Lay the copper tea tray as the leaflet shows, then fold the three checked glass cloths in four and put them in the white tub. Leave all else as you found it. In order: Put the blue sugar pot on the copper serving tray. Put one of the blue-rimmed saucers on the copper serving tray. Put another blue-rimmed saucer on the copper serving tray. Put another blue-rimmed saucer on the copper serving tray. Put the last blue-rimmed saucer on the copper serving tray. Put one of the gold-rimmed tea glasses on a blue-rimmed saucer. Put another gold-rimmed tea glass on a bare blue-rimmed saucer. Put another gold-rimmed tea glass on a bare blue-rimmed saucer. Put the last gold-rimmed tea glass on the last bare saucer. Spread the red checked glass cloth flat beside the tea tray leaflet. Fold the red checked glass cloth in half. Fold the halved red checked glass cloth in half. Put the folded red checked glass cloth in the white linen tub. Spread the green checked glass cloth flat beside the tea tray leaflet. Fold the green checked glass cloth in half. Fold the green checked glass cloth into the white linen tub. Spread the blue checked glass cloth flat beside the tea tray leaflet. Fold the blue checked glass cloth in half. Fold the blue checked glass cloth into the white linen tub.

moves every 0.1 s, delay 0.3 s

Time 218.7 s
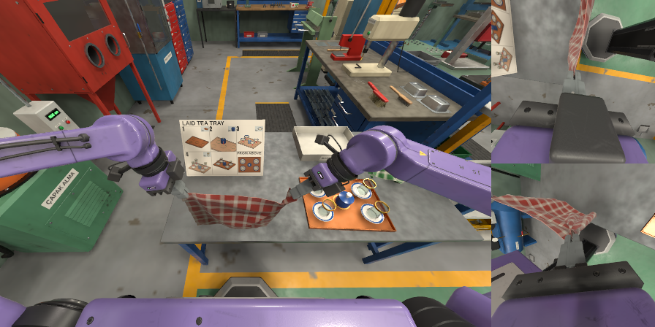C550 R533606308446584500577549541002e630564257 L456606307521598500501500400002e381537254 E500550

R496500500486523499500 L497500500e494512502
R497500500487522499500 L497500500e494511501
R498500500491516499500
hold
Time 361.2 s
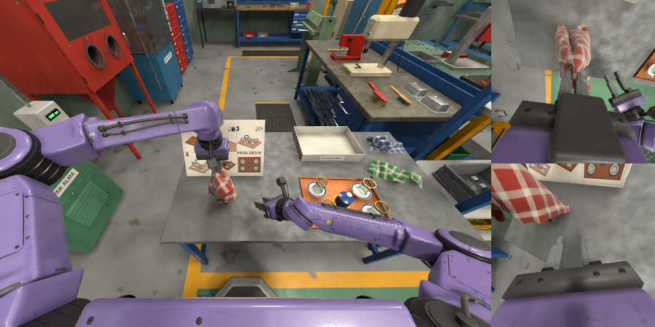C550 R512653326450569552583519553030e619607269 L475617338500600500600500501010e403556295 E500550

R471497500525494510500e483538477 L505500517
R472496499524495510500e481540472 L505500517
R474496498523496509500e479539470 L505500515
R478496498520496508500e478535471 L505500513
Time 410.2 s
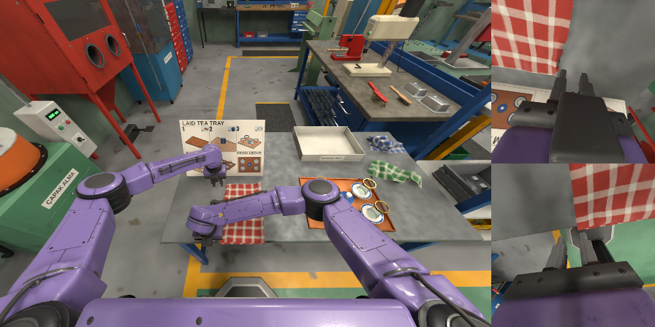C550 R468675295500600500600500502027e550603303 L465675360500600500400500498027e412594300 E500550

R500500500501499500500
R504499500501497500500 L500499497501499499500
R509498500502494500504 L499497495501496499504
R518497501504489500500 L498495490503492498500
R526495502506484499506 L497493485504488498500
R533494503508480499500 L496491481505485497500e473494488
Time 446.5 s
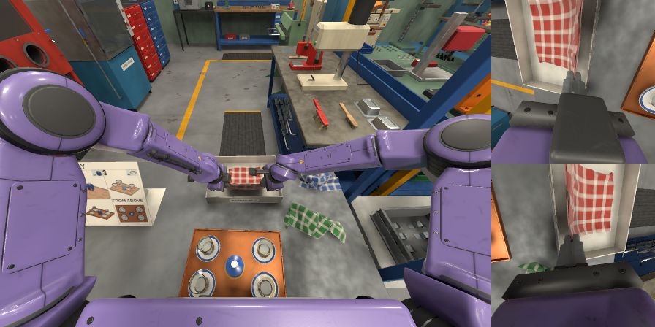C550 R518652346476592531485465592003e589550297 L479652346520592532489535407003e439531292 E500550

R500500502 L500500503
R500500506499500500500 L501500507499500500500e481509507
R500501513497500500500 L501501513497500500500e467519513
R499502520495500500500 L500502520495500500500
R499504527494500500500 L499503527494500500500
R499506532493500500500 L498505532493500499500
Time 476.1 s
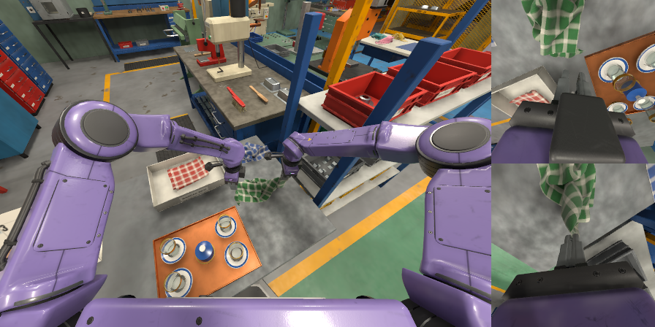C550 R541651355500600510497490599002e589552299 L486653344500600500489500401017e439546301 E500550

R485437492509501500500 L469468482
R486437492510501500500 L470471483500498500500
R487437493511501500500 L471476485
R487436493511501500500 L472479487500498501500
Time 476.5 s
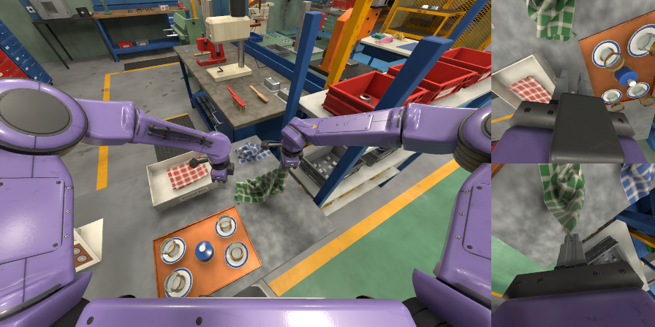C550 R536632353500598518498482598002e590540292 L476642339500600500491500400021e429536294 E500550

R488436493512500500500 L474482489
R488436492512500500500e501472470 L475483490499498501504
R489436492512500500500e500474469 L475484490499498500500
R489436492512500500500 L475485489500498500500
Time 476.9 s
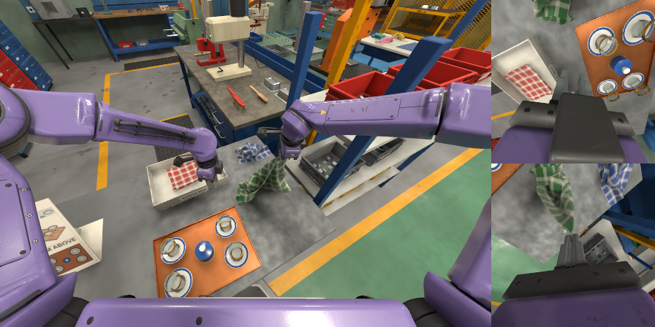C550 R533616351500596528499472596002e591531284 L469635335500600500492500400021e421529287 E500550

R488435492513500500500 L475485489500498500500
R488435492513501500500 L475485489500498500503
R488435492513501500500e500485476 L475484489
R489435493513501500500e504492482 L475484489500498500500e477496479
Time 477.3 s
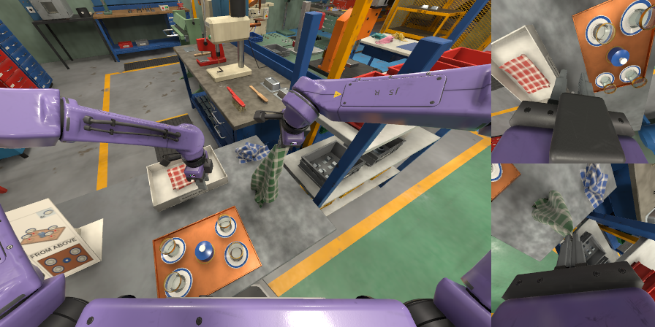C550 R529594349500591541499459591002e592523275 L460630331500600500495500400025e415526282 E500550

R489435493513500500500e507497489 L475485489
R489435493513500500500e508501494 L475485490500498500500
R489435492513500500500e506502497 L475485490499498501500
R489436492513501500500e502500497 L475485490499498501503
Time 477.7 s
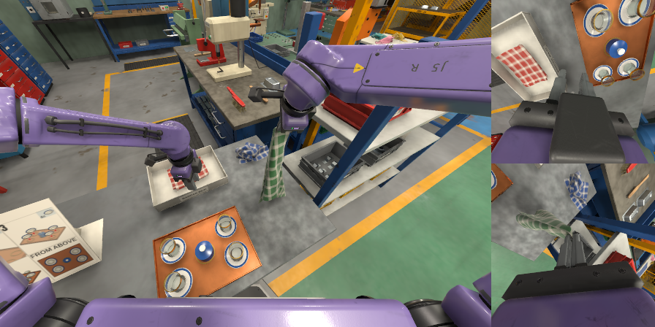C550 R526575346500585553499447585002e592518267 L453625328500600500496500400028e408524275 E500550

R490440493512501500500e500500499 L477486490499498501500
R491446493510501500500e498498499 L479487491500498500500
R493457495508500500500e497497498 L484490493
R495469496506500500500 L488493495500499500500
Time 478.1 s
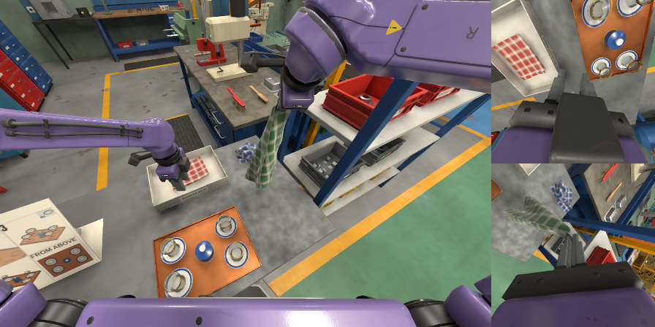C550 R522556344500577564499436577002e594519266 L445621325500600500498500400031e402523268 E500550

R497482498
R499491499 L497498499
hold
hold
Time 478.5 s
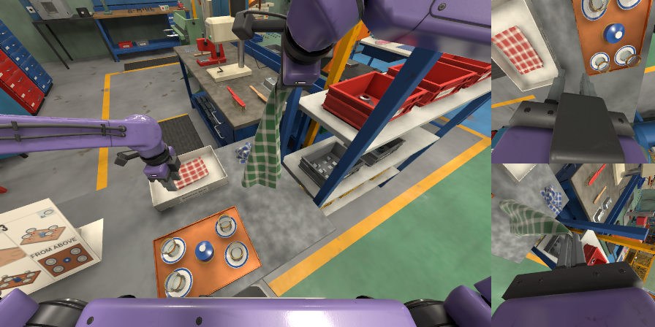C550 R520543342500572570500430572002e593518265 L441618323500600500500500400031e398523262 E500550

hold
hold
hold
hold
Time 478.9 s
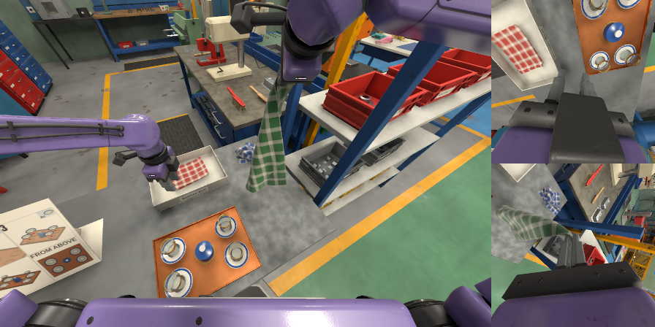C550 R520541342500571570500430571002e593517264 L440617322500600500500500400031e397523262 E500550

hold
hold
hold
hold
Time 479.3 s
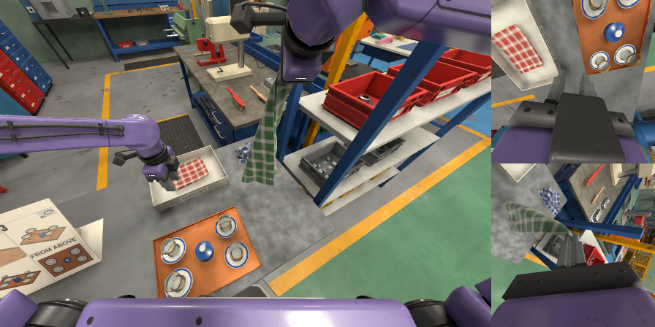C550 R520541342500571571500429571002e593517264 L440617322500600500500500400031e397523262 E500550

hold
hold
hold
hold
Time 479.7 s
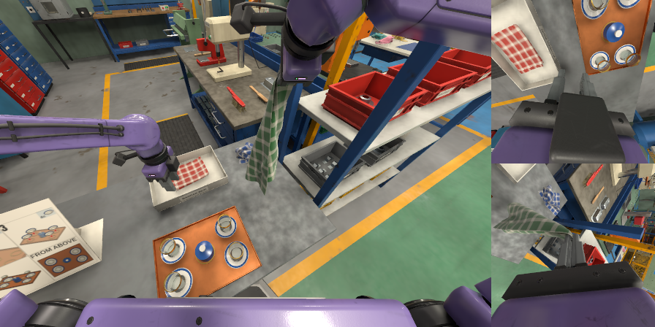C550 R520541342500571571500429571002e593517264 L440617322500600500500500400031e397523262 E500550

hold
hold
hold
hold
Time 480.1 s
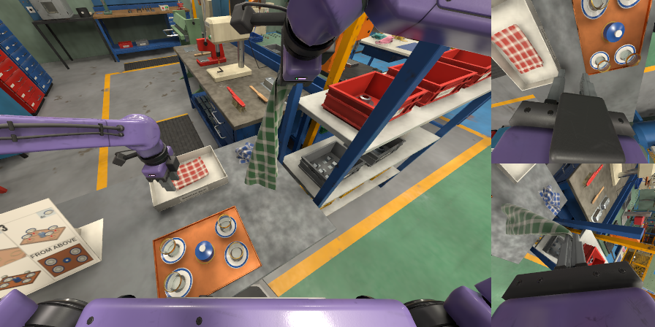C550 R520541342500571571500429571002e593517264 L440617322500600500500500400031e397523262 E500550

hold
hold
hold
hold
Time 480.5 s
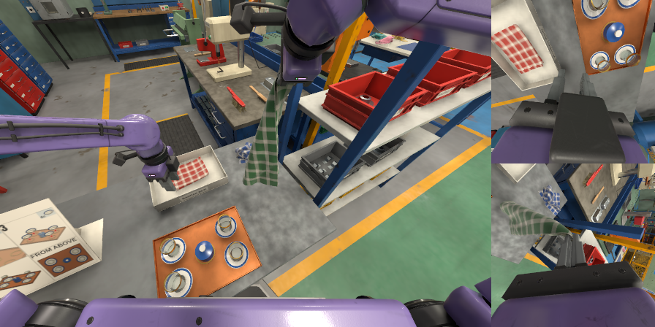C550 R520541342500571571500429571002e593517264 L440617322500600500500500400031e397523262 E500550

hold
hold
hold
hold
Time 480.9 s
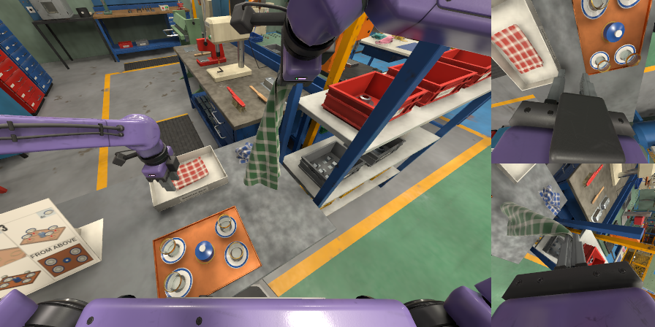C550 R520541342500571571500429571002e593517264 L440617322500600500500500400031e397523262 E500550

hold
hold
hold
hold
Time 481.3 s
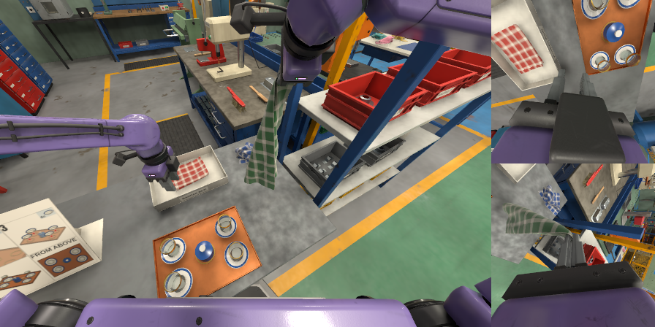C550 R520541342500571571500429571002e593517264 L440617322500600500500500400031e397523262 E500550

hold
hold
hold
hold
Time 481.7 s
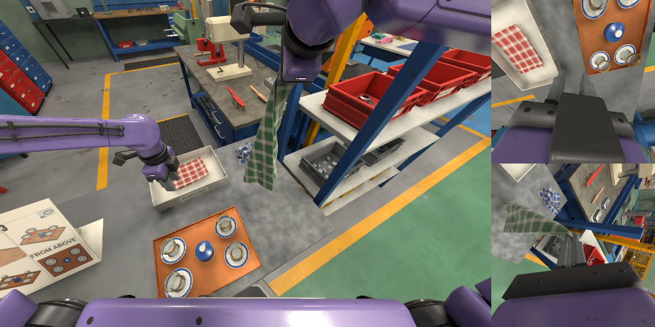C550 R520541342500571571500429571002e593517264 L440617322500600500500500400031e397523262 E500550

hold
hold
hold
hold
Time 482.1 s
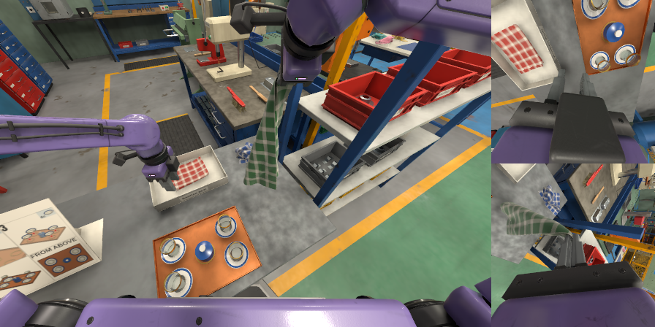C550 R520541342500571571500429571002e593517264 L440617322500600500500500400031e397523262 E500550

hold
hold
hold
hold
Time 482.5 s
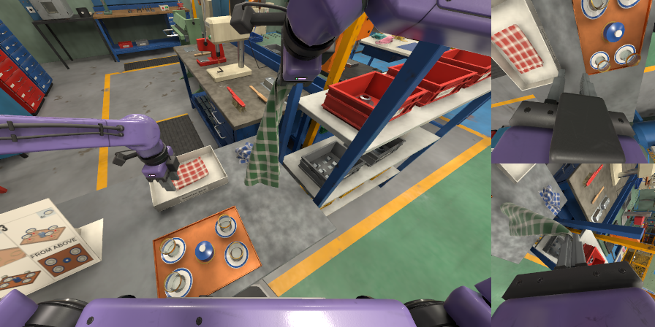C550 R520541342500571571500429571002e593517264 L440617322500600500500500400031e397523262 E500550

hold
hold
hold
hold
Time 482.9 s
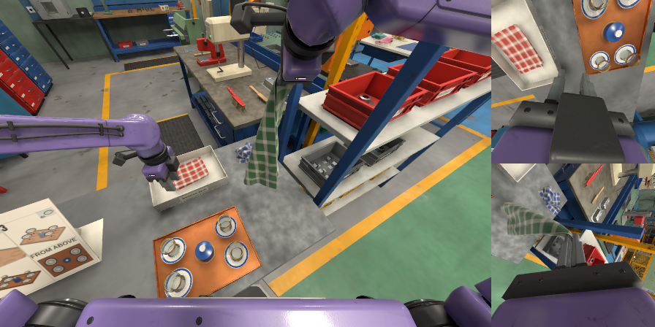C550 R520541342500571571500429571002e593517264 L440617322500600500500500400031e397523262 E500550

hold
hold
hold
hold
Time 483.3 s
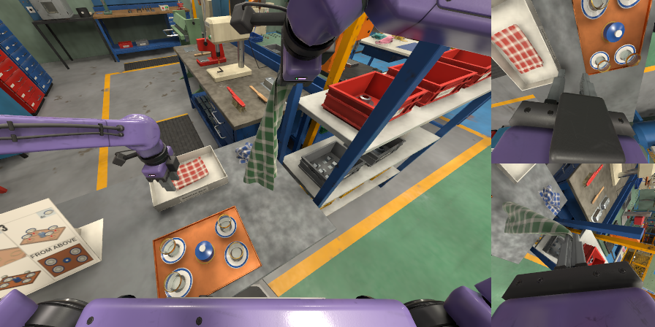C550 R520541342500571571500429571002e593517264 L440617322500600500500500400031e397523262 E500550

hold
hold
hold
hold
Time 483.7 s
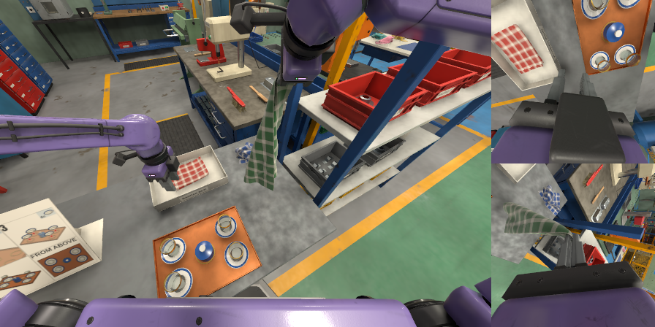C550 R520541342500571571500429571002e593517264 L440617322500600500500500400031e397523262 E500550

hold
hold
hold
hold
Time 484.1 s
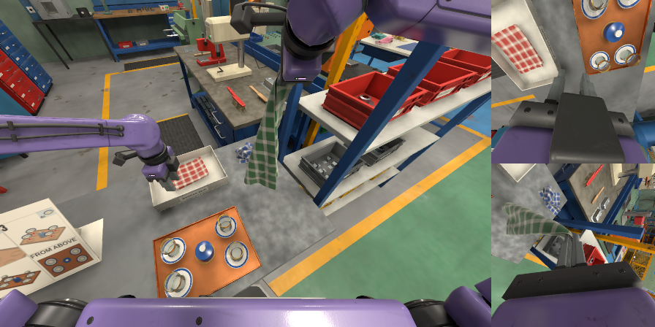C550 R520541342500571571500429571002e593517264 L440617322500600500500500400031e397523262 E500550

hold
hold
hold
hold
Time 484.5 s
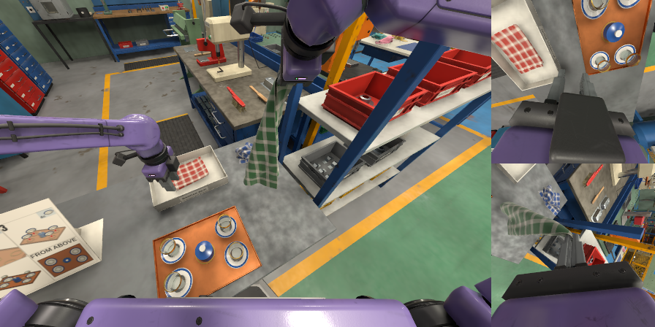C550 R520541342500571571500429571002e593517264 L440617322500600500500500400031e397523262 E500550

B499500497
B496500489
B492500477
L501499499 B487500465
B484501454
R503499497 B480501444
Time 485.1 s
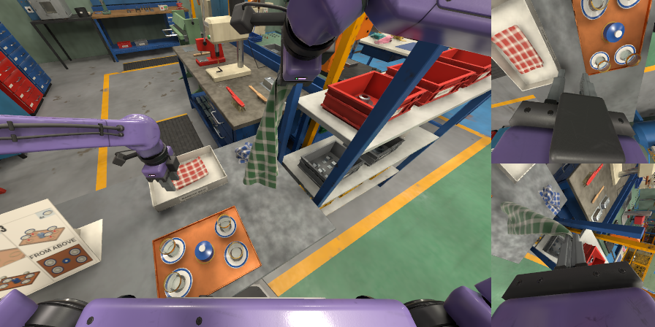C550 R520541342500571570500430571002e593517264 L440617322500600500500500400031e397523261 E500550

L502499499 B477501436
B474502430
B473502423
B471502418
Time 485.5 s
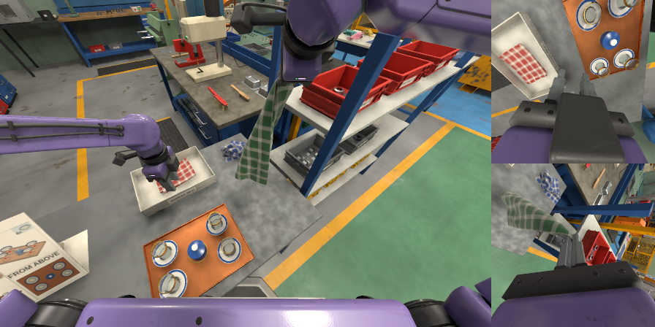C550 R520541342500571570500430571002e593517264 L440617322500600500500500400031e397523262 E500550

R501499499 B470503416
B469503413
B469503414
L500500500 B470503417
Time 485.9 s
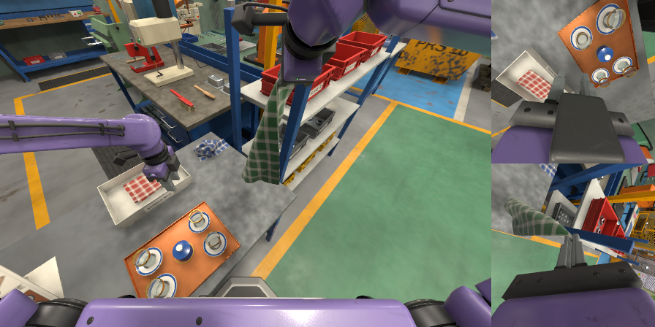C550 R520541342500571570500430571002e593518264 L440617323500600500500500400031e397523262 E500550

B471503419
B472502424
B474502432
B477502438
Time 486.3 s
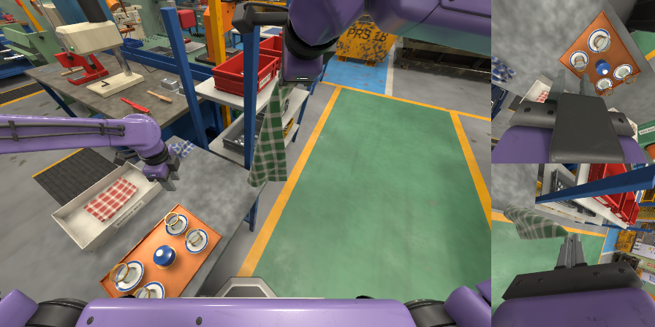C550 R520541342500571571500429571002e593518264 L440617323500600500500500400031e397523262 E500550

B480502445
L499500500 B484501455
R498500501 B488501466
L498500500 B492501476
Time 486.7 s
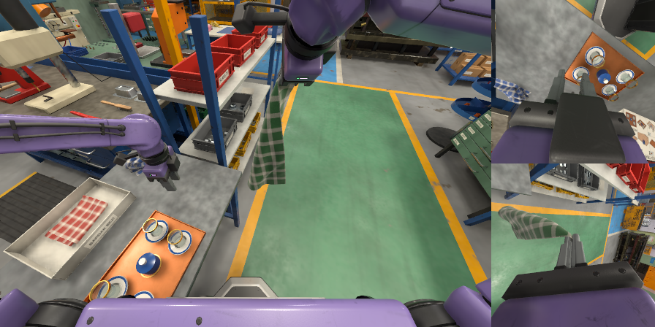C550 R520541342500571571500429571002e593518265 L440617323500600500500500400031e397523262 E500550

B495501487
R497500501 L498501500 B496501496
R498500501 B490501500
B479501500
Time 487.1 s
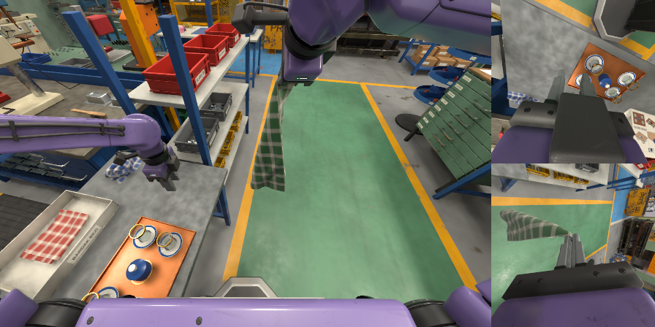C550 R520541342500571571500429571002e593518265 L440617323500600500500500400031e397523262 E500550

R500499497 B467501501
B457500504
B448500505
B440500504
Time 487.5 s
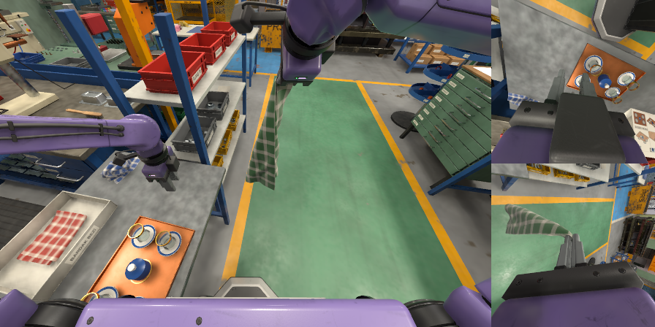C551 R520542342500571570500430571002e593517262 L440618322500600499500499400031e398523260 E500550

L499499499 B434500503
B431500504
B428500504
B427499503
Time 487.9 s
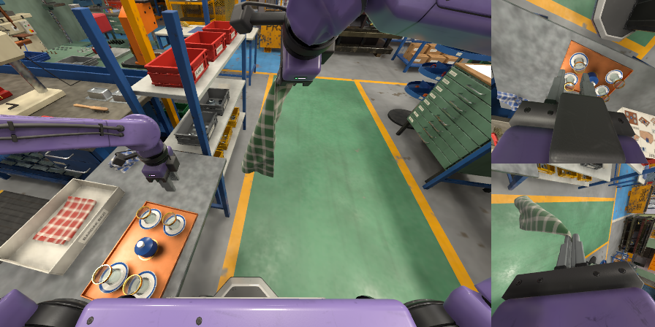C550 R520541342500571570500430571002e593517261 L440617322500600500500500400031e397523258 E500550

B428499503
B431499502
B436499501
B442499501
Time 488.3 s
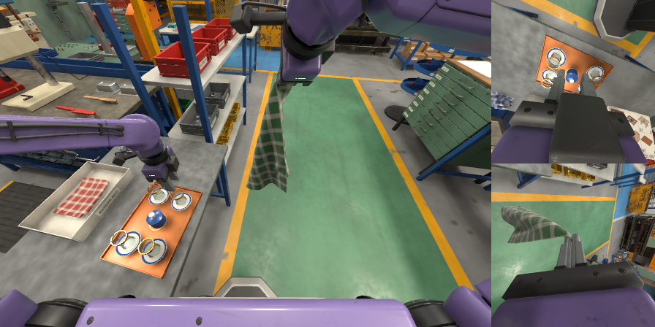C550 R520541342500571570500430571002e592517264 L440617322500600500500500400031e397523261 E500550

B450499500
B459500499
B470500498
B481500499
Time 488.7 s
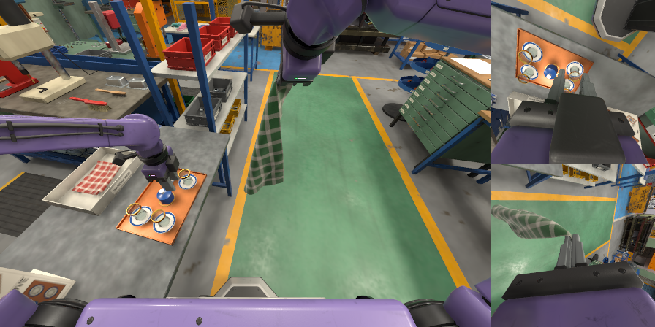C550 R520541342500571571500429571002e593517265 L440617323500600500500500400031e397523262 E500550

hold
B498500503
B501500509
B500500518
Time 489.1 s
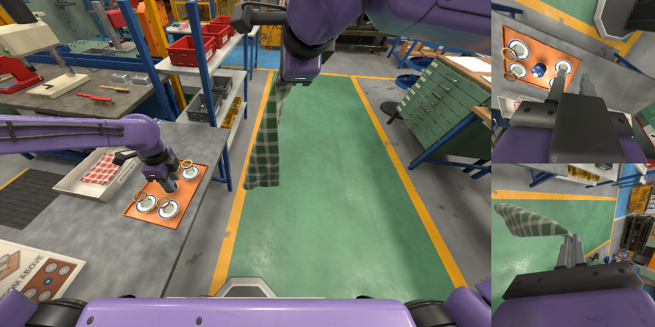C550 R520541342500571571500429571002e593518266 L440617323500600500500500400031e397523263 E500550

B500500527
B500500535
R498499498 L498500498 B500500543
B500500550
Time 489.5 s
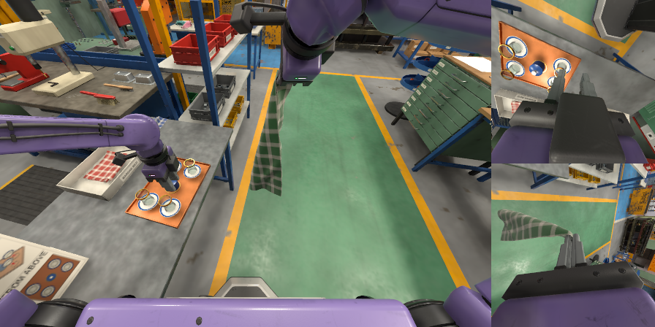C550 R520541342500571570500430571002e592517264 L440617322500600500500500400031e397523261 E500550

B500500557
B500500563
B500500569
B500500574
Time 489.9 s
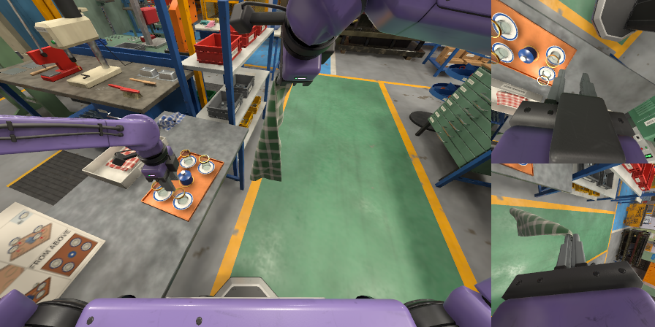C550 R520541342500571571500429571002e592517265 L440617322500600500500500400031e397523262 E500550

R499499499 B500500578
R499500500 B499500582
B499500585
L499499499 B500500588
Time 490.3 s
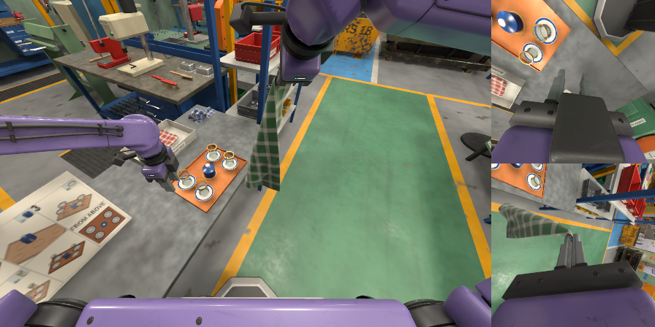C550 R520541342500571571500429571002e592517265 L440617322500600500500500400031e397523261 E500550

R499499499 L499499498500499500500 B500500589
B500500591
B500500591
B500500590
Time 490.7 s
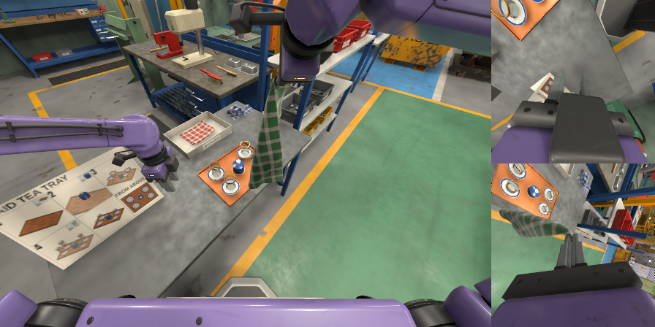C550 R519541342500571570500430571002e592517265 L440617322500600500500500400031e397523261 E500550

B500500588
B500500586
B500500584
B500500580
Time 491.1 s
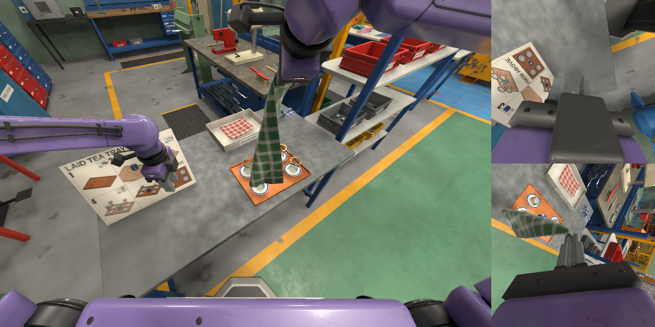C550 R519541342500571570500430571002e592517265 L439617322500600500501500400031e397523261 E500550

B500500575
L501500500 B500500570
R501500499 B499500564
B500500559
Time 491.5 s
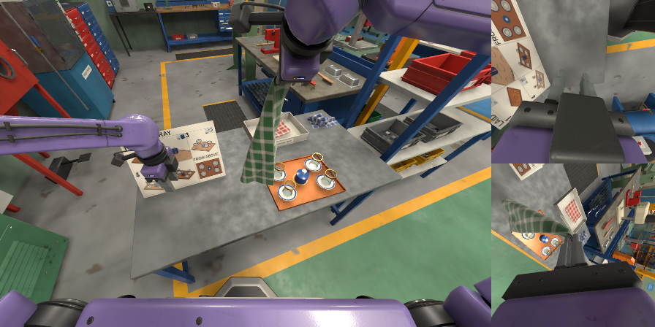C550 R519541342500571570500430571002e592517265 L439617322500600500501500400031e397523261 E500550

B500500552
B500500545
L501500501 B500500537
R502500500 B500500529
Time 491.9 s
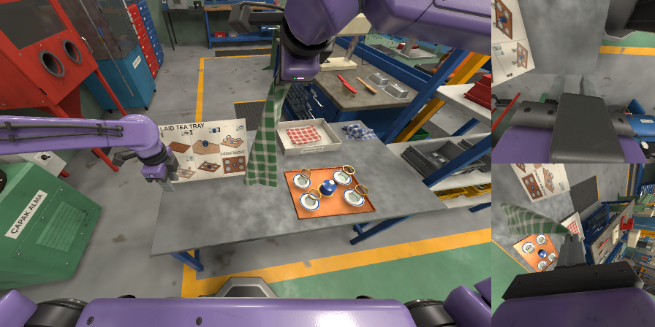C550 R519541342500571570500430571002e592517265 L440617322500600500501500400031e397523261 E500550

L501500500500501500500 B500500521
L501500500 B500500513
R502500499 L502500500
hold
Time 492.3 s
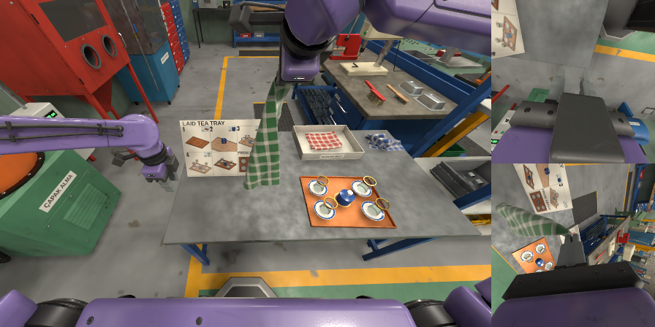C550 R519541342500571571500429571002e592517265 L440617322500600500501500400031e397523261 E500550

L501500501
hold
hold
hold
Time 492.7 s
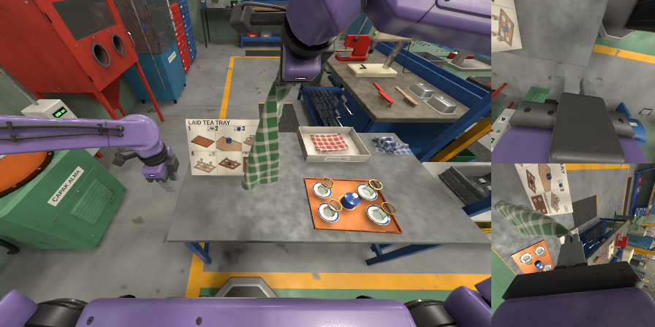C550 R520541342500571571500429571002e593517265 L440617322500600500500500400031e397523262 E500550

hold
hold
hold
hold
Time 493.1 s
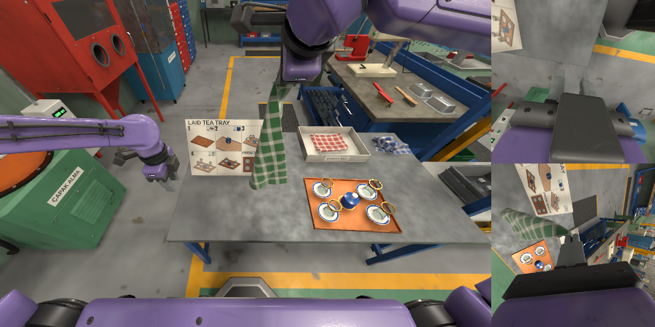C550 R520541342500571571500429571002e593517265 L440617322500600500500500400031e397523262 E500550

hold
hold
hold
hold
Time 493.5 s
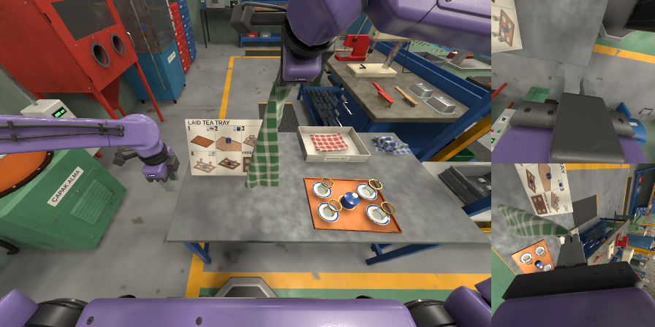C550 R520541342500571571500429571002e593517264 L440617322500600500500500400031e397523262 E500550

hold
hold
hold
hold
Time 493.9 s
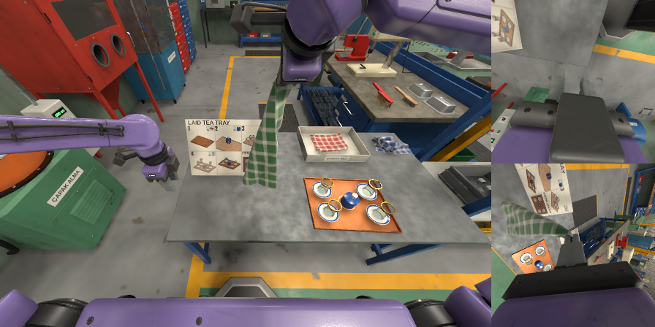C550 R520541342500571571500429571002e593517264 L440617322500600500500500400031e397523262 E500550

hold
hold
hold
hold
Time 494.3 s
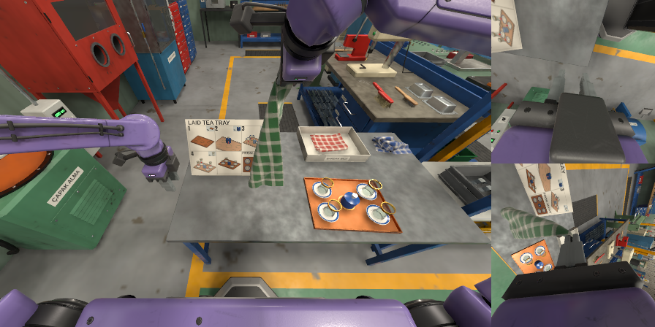C550 R520541342500571571500429571002e593517264 L440617322500600500500500400031e397523262 E500550

hold
hold
hold
hold
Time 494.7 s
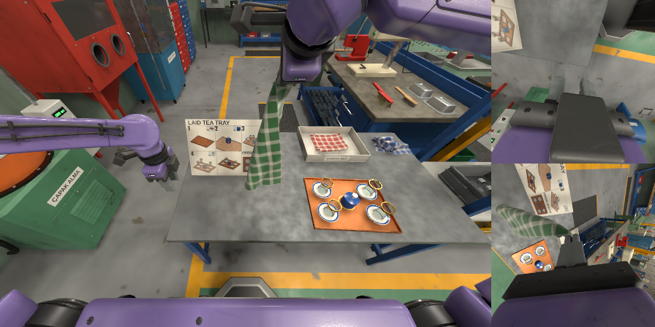C550 R520541342500571571500429571002e593517264 L440617322500600500500500400031e397523262 E500550

hold
hold
hold
hold
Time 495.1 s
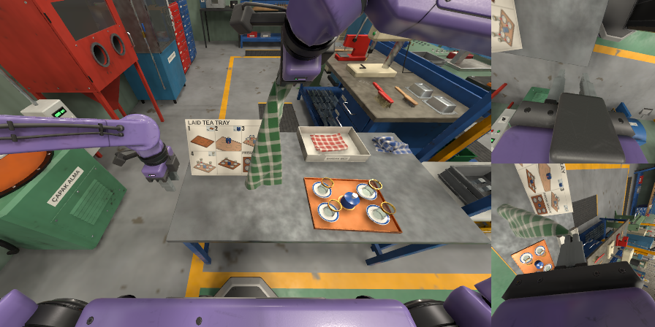C550 R520541342500571571500429571002e593517264 L440617322500600500500500400031e397523262 E500550

hold
hold
hold
hold
